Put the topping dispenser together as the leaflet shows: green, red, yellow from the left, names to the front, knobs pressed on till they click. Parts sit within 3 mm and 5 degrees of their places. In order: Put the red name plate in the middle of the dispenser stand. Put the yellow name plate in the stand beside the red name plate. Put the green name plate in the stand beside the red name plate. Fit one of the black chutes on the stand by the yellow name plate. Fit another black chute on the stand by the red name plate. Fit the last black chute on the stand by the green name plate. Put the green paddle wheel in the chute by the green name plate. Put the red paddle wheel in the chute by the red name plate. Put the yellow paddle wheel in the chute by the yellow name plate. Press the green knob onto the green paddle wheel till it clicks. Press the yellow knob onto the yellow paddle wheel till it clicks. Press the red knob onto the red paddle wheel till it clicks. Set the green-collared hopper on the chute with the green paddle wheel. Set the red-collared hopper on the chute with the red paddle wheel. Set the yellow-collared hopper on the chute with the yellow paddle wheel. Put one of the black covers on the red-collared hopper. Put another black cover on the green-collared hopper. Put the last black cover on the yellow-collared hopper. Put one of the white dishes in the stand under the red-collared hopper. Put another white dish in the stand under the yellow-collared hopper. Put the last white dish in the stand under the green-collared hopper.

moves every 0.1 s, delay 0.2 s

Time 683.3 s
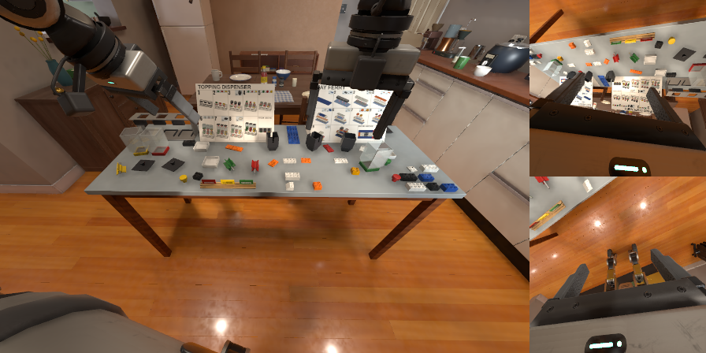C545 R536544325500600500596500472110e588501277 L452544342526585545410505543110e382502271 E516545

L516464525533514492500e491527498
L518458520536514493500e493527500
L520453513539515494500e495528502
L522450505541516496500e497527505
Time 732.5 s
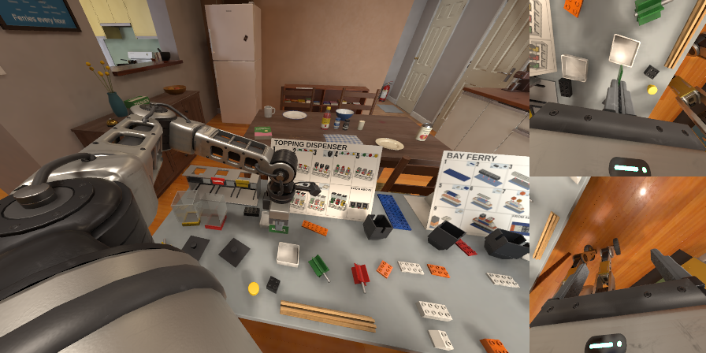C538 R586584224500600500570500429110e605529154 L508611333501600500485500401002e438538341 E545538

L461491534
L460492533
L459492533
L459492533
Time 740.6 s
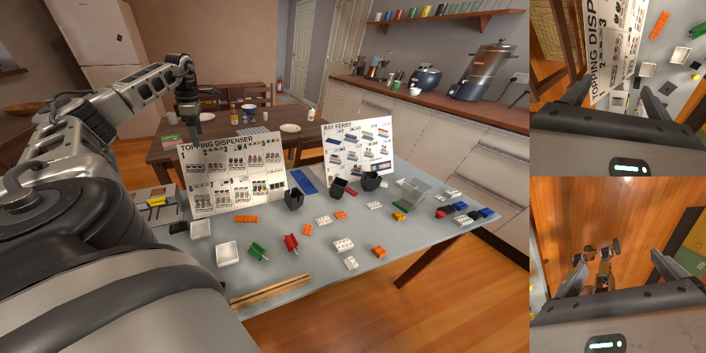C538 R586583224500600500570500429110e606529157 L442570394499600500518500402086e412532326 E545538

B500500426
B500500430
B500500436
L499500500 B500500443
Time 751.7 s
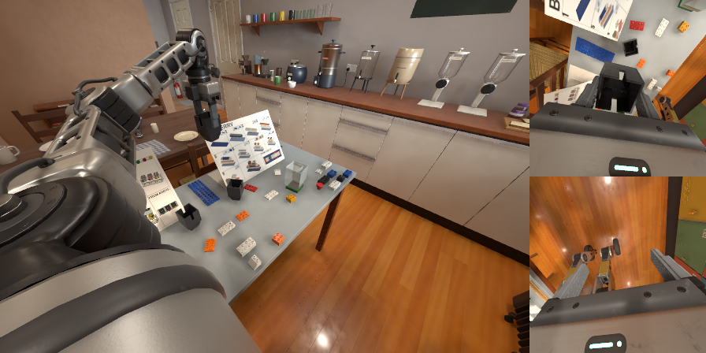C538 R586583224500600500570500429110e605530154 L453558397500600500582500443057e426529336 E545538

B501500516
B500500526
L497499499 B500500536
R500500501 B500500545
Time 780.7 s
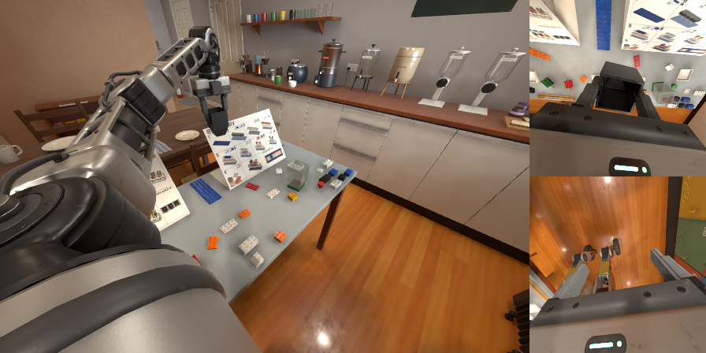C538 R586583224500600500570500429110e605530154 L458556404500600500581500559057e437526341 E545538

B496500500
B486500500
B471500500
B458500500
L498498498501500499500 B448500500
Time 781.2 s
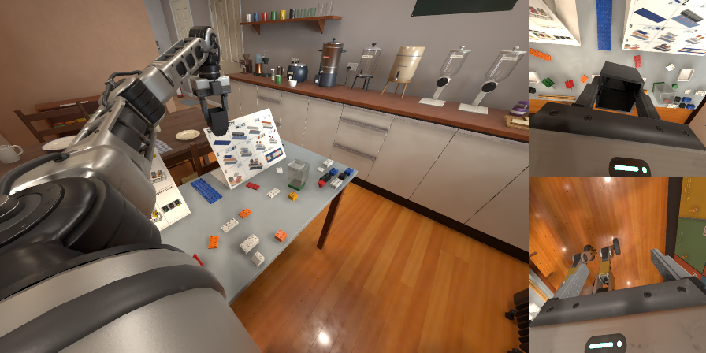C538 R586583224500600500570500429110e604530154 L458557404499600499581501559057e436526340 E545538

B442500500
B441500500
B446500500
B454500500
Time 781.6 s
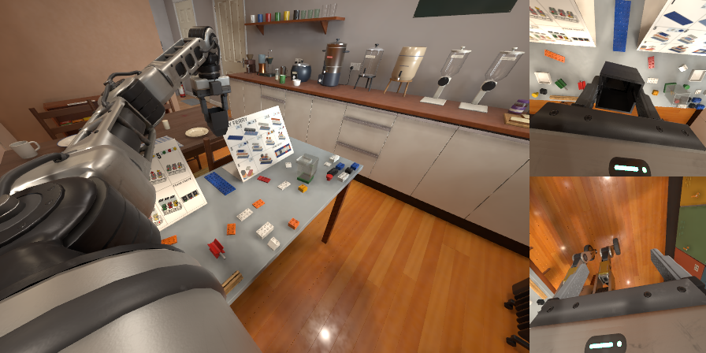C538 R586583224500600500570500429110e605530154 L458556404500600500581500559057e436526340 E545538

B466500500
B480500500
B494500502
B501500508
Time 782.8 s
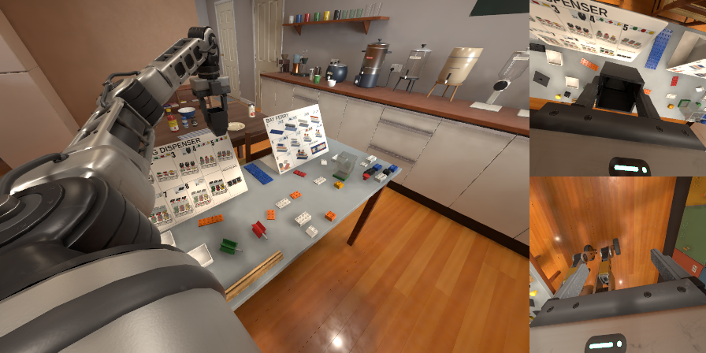C538 R586583224500600500570500429110e605530154 L458556404500600500581500559057e436527340 E545538

B500500576
B500500579
R500500500 B500500580
B500500580
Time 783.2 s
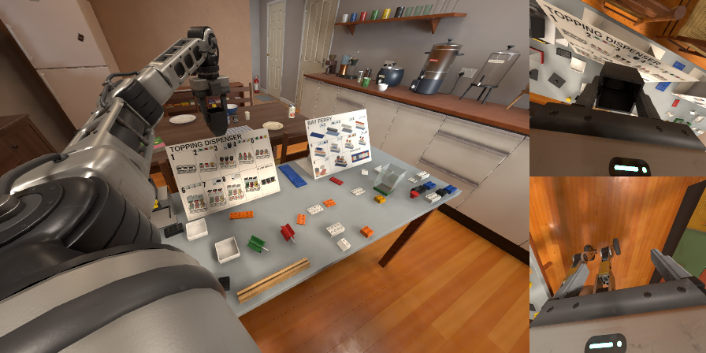C538 R586583224500600500570500429110e605530155 L458556404500600500581500559057e436527340 E545538

B500500579
B500500576
B500500572
R500500500 B500500567
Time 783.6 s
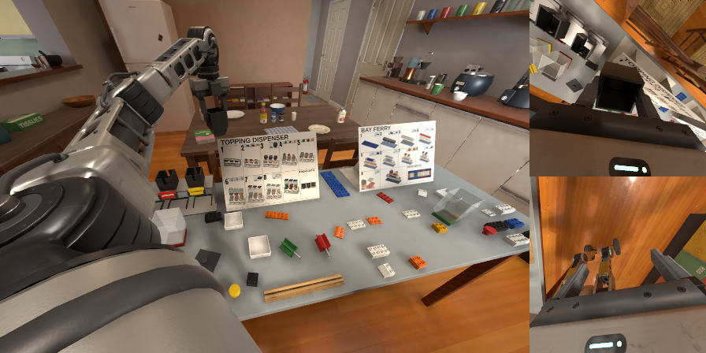C538 R586583224500600500570500429110e607530158 L458556404500600500581500559057e432527338 E545538

B500500561
B500500554
B500500547
B500500538
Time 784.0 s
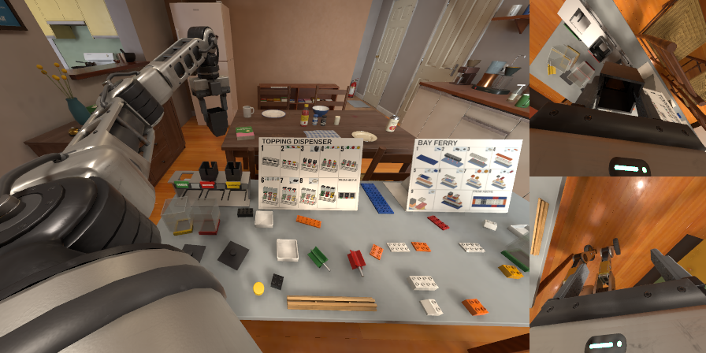C538 R586583224500600500570500429110e605530155 L458556404500600500581499559057e436527340 E545538

R500500499 L501500500 B500500528
B500500518
L502499500500500501500 B500500508
L502499500
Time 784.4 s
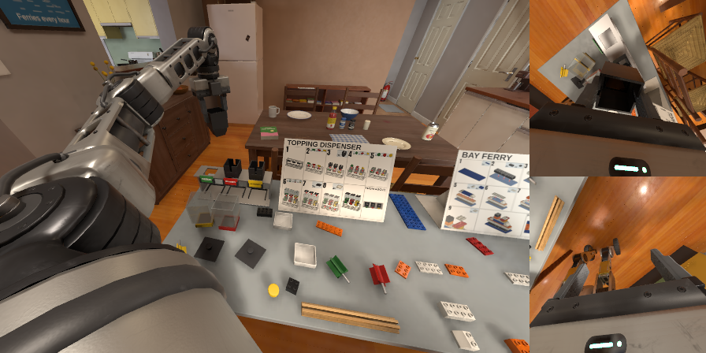C538 R586583224500600500570500429110e605530155 L458557404501600500581499559057e436527340 E545538

hold
L500500500
hold
hold
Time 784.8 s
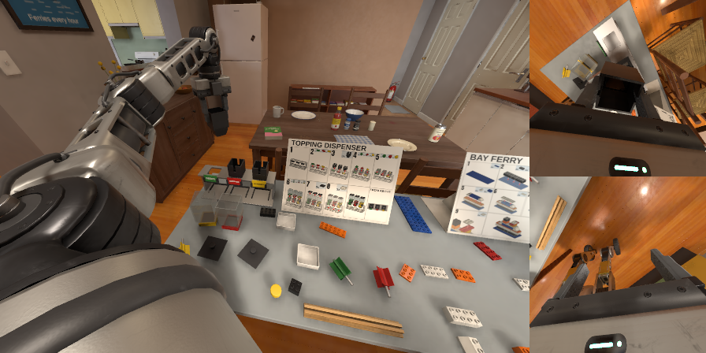C538 R586583224500600500570500429110e605530154 L458556404500600500581500559057e436526340 E545538

hold
L499503500500498500500
L498506501500496500500
L496512501500492500500
L493519502500487500500
L491524502500484500500
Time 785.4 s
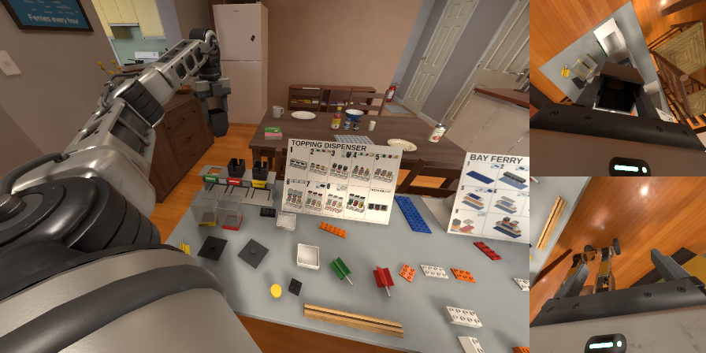C538 R586583224500600500570500429110e605530154 L458558405500600500579500561057e436527340 E545538

L491526503500483500500
L491527503500482499500
L491528503500482499500
L491529503500482500500
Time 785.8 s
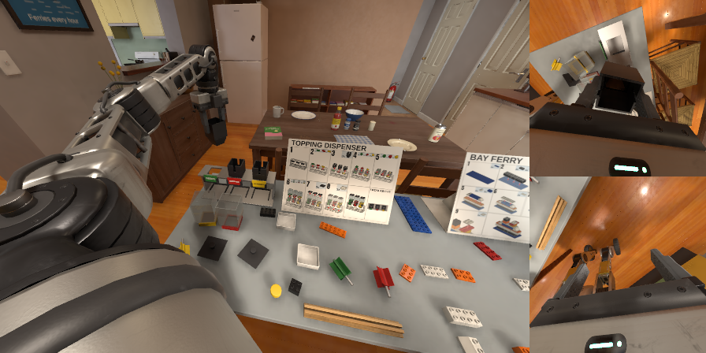C538 R586583224500600500570500429110e605530154 L455567405499600500564500577057e433530339 E545538

L491529503500482500500
L491529503500482500500
L491530503500483500500
L493531502500486500500
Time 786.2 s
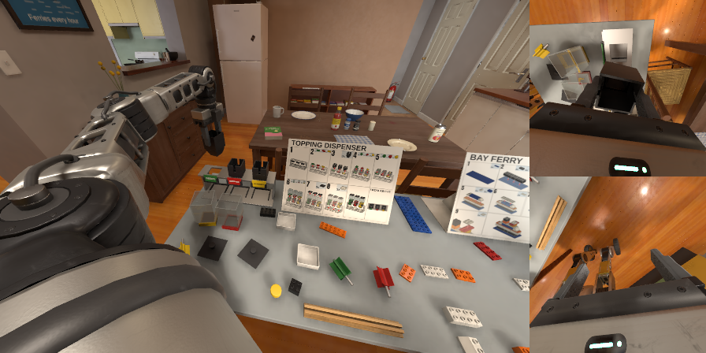C538 R586583224500600500570500429110e605530154 L451579407500600500543500590057e431534338 E545538

L494530502501489500500
L497523501501493500500
L498515500500498500500
L500507499
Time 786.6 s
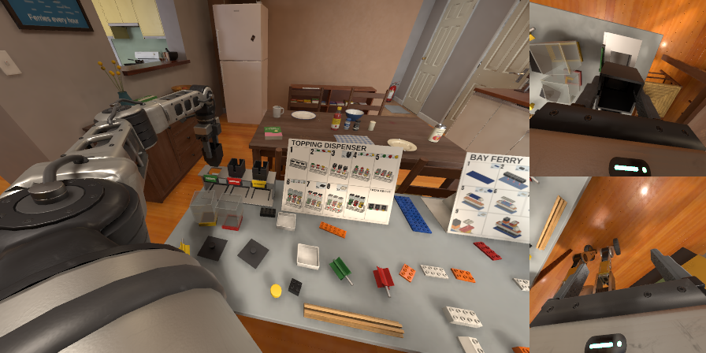C538 R586583224500600500570500429110e605530154 L448592408500600500521500598057e430538338 E545538

hold
L500500500
hold
hold
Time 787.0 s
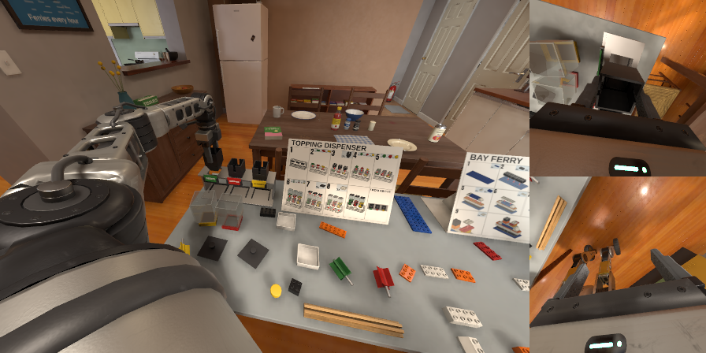C538 R586583224500600500570500429110e605530154 L447598408500600500517500598057e430539338 E545538

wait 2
L498504501
L495508502
L494512502500500499500
L495513502
L498510501
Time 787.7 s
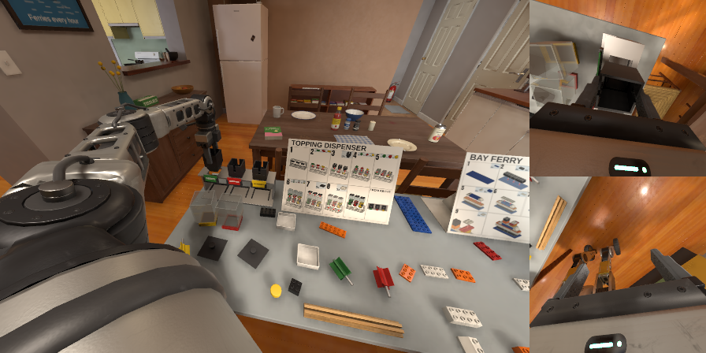C538 R586583224500600500570500429110e605530154 L447599408500600500518500598057e430539338 E545538

L499508500
L500507500
L500507500
L500507500
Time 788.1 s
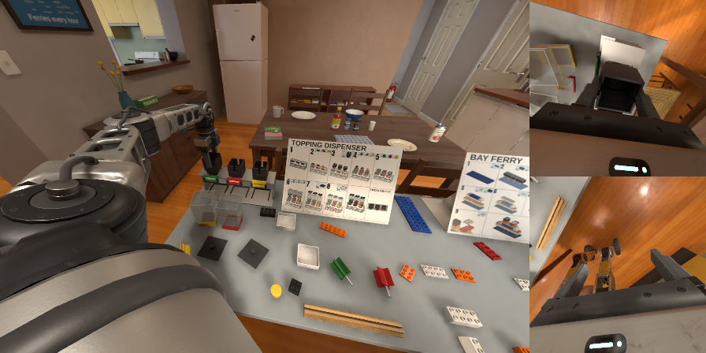C538 R586583224500600500570500429110e605530154 L445604409501600500518500598057e431541338 E545538

L500506500
L500506500
L500505500
L500503500
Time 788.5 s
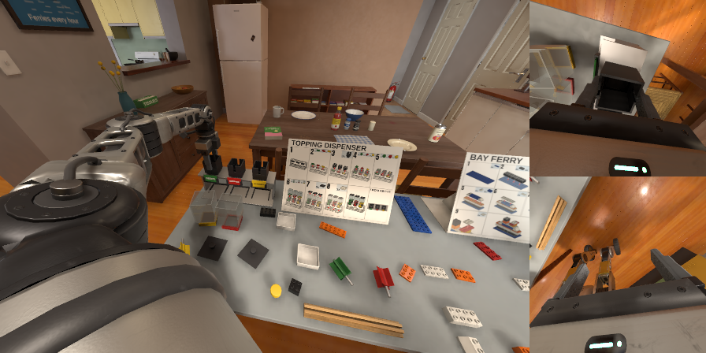C538 R586583224500600500570500429110e605530154 L445608409501600500518500598057e432542338 E545538

hold
hold
L500500500500500500512
L500499500
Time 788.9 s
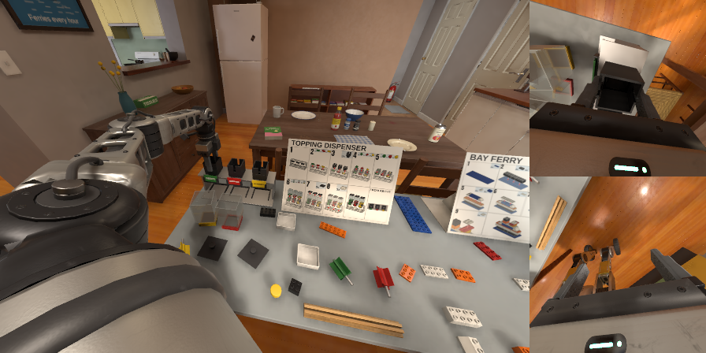C538 R586583224500600500570500429110e605530154 L445609409501600500518500598057e432542339 E545538

L500494500
L500487500
L500475500
L501466499
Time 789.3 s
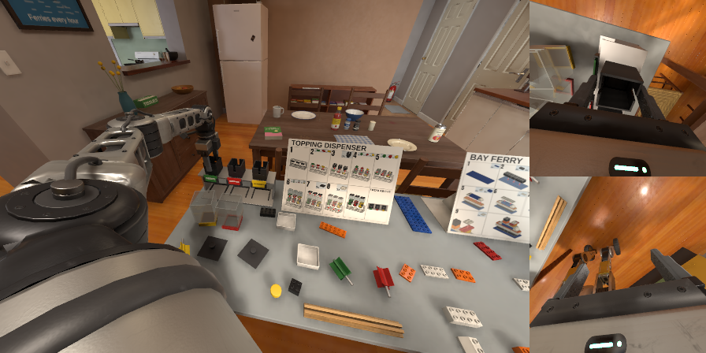C538 R586583224500600500570500429110e605530154 L445608409501600500518500598069e432542338 E545538

L505466495500501500500
L512473490500503500500
L522486481500505500500
L532498472500508500462
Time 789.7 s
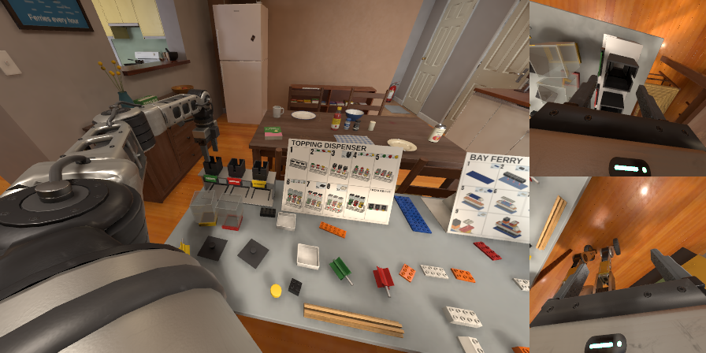C538 R586583224500600500570500429110e605530154 L447594407501600500519499598069e429538337 E545538

L537503467499509500500
L540505465499509500500
L541506465500510500500
L541506465500510500500
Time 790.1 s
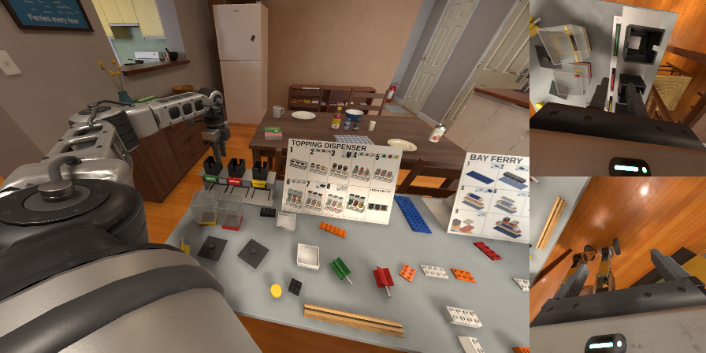C538 R586583224500600500570500429110e605530154 L460592395500600500530499595031e423536334 E545538

L540506464499510500500
L540507464499510499500
L540508465499509499500e510501507
L541508465499509500500
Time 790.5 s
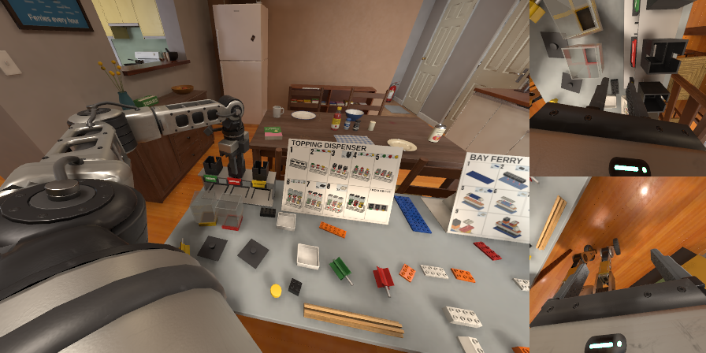C538 R586583224500600500570500429110e605530154 L478595380500600501544499590031e422537333 E545538

L541508466500510500500
L540510465500510500500
L539510465500509500500
L539510465499509500500
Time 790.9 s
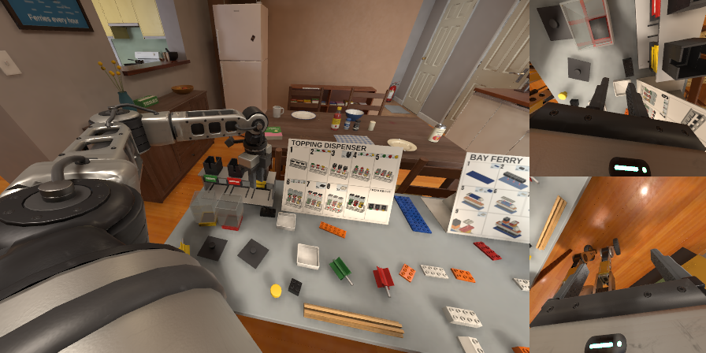C538 R586583224500600500570500429110e605530154 L496598364500600501557499582031e427538337 E545538

L539511466499510500500
L540512466500510500500e533507510
L539512466500509499500
L539511466500509499500
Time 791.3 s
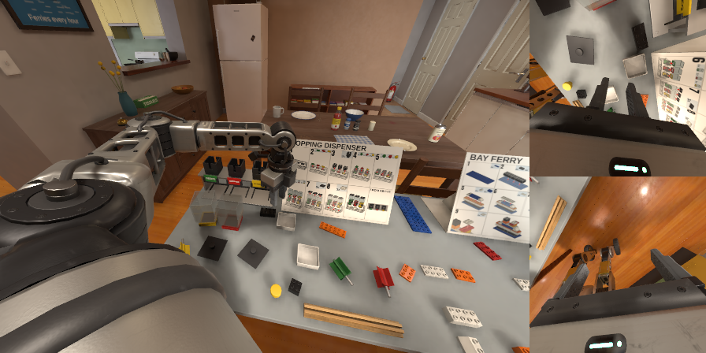C538 R586583224500600500570500429110e605530154 L511602351500600500567500575031e439543341 E545538

L539513466500510500500
L539514466500510500500
L539514466500509500500
L539515466500509500500
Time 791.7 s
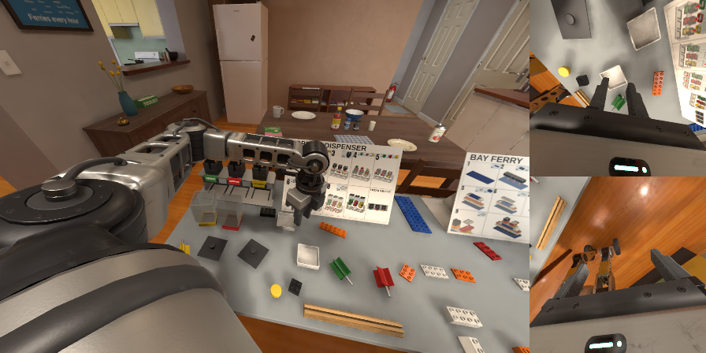C538 R586583224500600500570500429110e605530154 L528608336500600500577500564031e456547344 E545538

L538515466500509500500
L538515467500509499500
L538516467500509499500
L537517468500509500500
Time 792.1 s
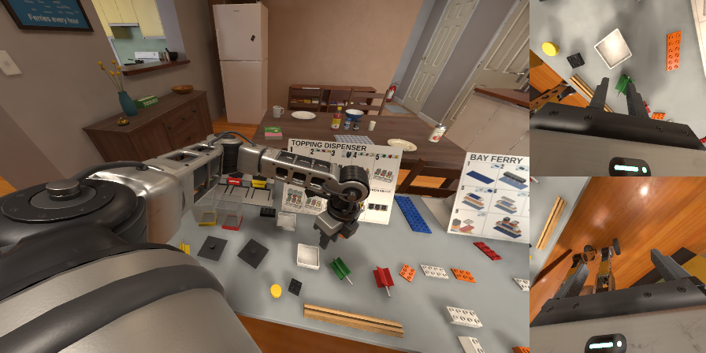C538 R586583224500600500570500429110e605530154 L545614321499600500585500553031e476553341 E545538

L531518473500507500500e534507483
L522520481500505499500
L511518491500503499500
L504514497
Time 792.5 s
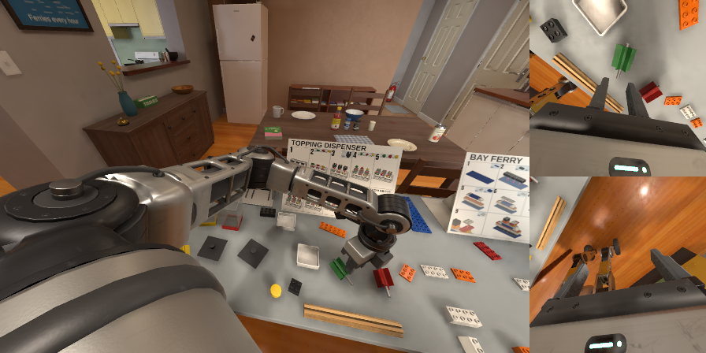C538 R586583224500600500570500429110e605530155 L561623306500600500591500541031e494558334 E545538

L501508500
hold
hold
hold
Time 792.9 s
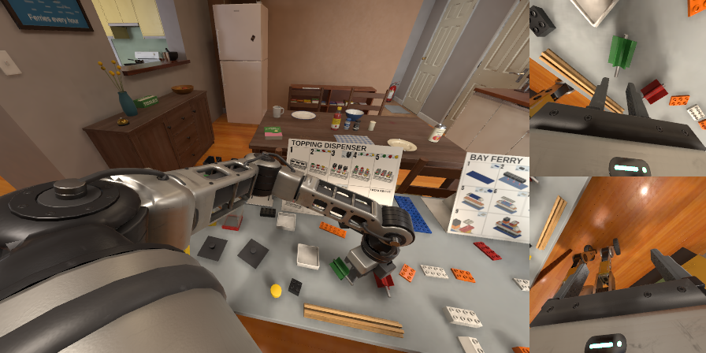C538 R586583224500600500570500429110e605530154 L563628305500600500592500539031e497561331 E545538

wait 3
L499504500
L499509501
L499516501
L499522500
L499523500
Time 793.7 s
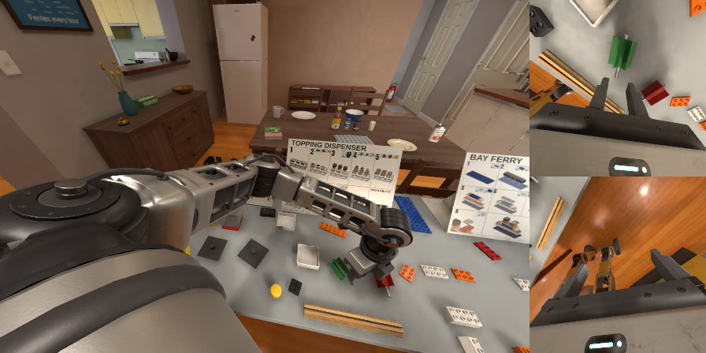C538 R586583224500600500570500429110e605530154 L563630305500600500592500539031e497561331 E545538

L499520500
L499515500
L500510500
hold
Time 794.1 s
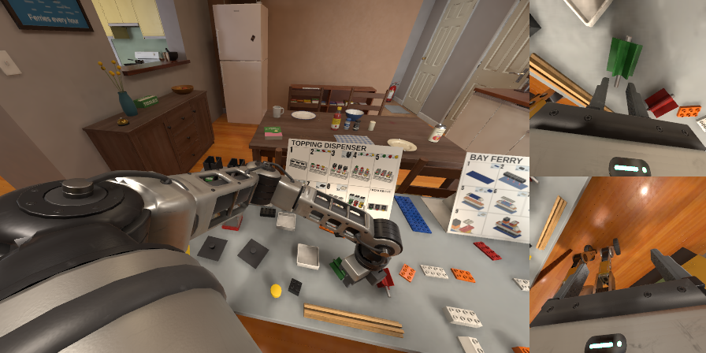C538 R586583224500600500570500429110e605530154 L562639305500600500592500539031e497566328 E545538

L500501500
L500500500500500500468
hold
hold
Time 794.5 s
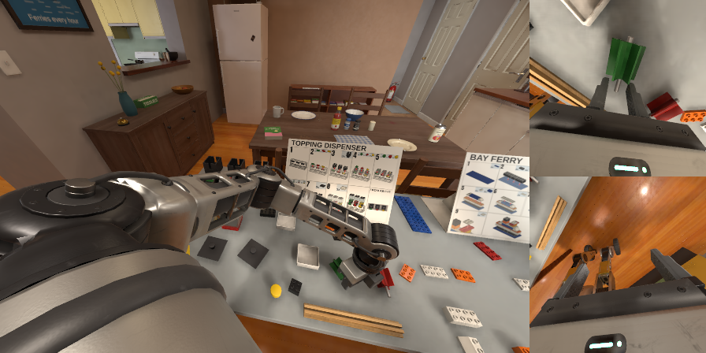C538 R586583224500600500570500429110e605530154 L562642305500600500592500539031e497567328 E545538

hold
hold
hold
L500494500
L500487501
